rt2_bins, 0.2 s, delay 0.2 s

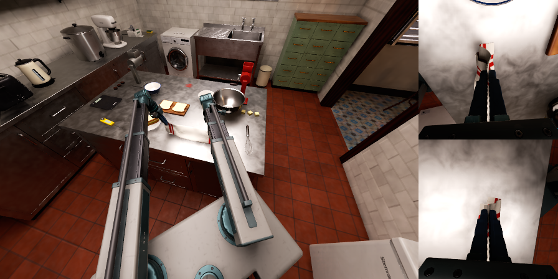R 532 -369 91, -24 -12 -96, -70 71 9, 3. L 776 -122 94, -8 -31 -95, 69 -70 17, 3. Camera 28 -38 776, 54 -31 -78, -49 -87 0

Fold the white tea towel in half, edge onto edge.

0 128 128 142 128 128 128 255 128 128 143 128 128 128 255
